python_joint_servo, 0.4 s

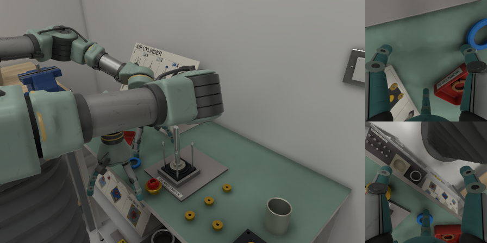R joints 84 12 -113 115 -127 86 163, 347 -21 24, -6 -5 -100, -13 99 -4, 142, tips 0 -82 147, 71 41 147, -70 40 147. L joints 85 18 -110 83 -120 80 -118, 544 85 25, 6 2 -100, -95 -29 -6, 142, tips 0 83 146, 71 -41 146, -71 -41 147. Torso joints 385. Base. Camera 81 -571 566, 60 63 -50, 71 -70 -3
right.servo_j([1.469, 0.215, -1.973, 2.002, -2.222, 1.503, 2.843])
right.gripper.move(0.142)
right.move_thumb(0.000, -0.082, 0.147)
right.move_index(0.071, 0.041, 0.147)
right.move_middle(-0.070, 0.040, 0.147)
left.servo_j([1.484, 0.316, -1.918, 1.451, -2.087, 1.403, -2.059])
left.gripper.move(0.142)
left.move_thumb(0.000, 0.083, 0.146)
left.move_index(0.071, -0.041, 0.146)
left.move_middle(-0.071, -0.041, 0.147)
torso.move(0.385)
base.move(0.000, 0.000, 0.000)

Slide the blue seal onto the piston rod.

right.servo_j([1.562, 0.255, -1.933, 2.058, -2.150, 1.536, 2.755])
right.move_middle(-0.080, 0.045, 0.142)
left.servo_j([1.560, 0.331, -1.899, 1.503, -2.054, 1.471, -2.008])
left.move_thumb(0.000, 0.088, 0.144)
